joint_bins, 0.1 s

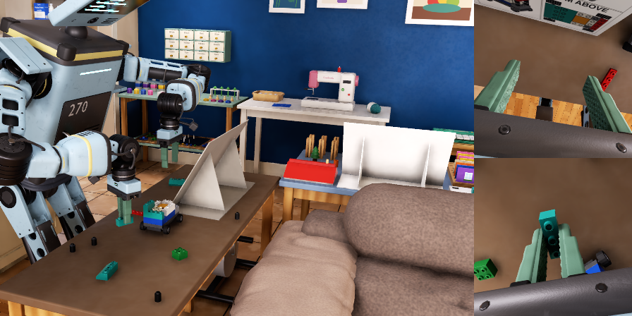R joints 69 51 -75 122 60 -89 7, 364 -219 90, 1 -1 -100, -87 49 -1, 14. L joints 100 42 -101 131 74 -82 -89, 332 147 157, 0 0 -100, 0 -100 0, 70. Torso joints 465. Base. Camera 1056 -1364 655, -29 92 -28, 95 31 4

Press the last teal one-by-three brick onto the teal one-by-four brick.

134 116 127 122 131 123 118 0 128 128 128 128 128 128 128 163 128 128 128 128
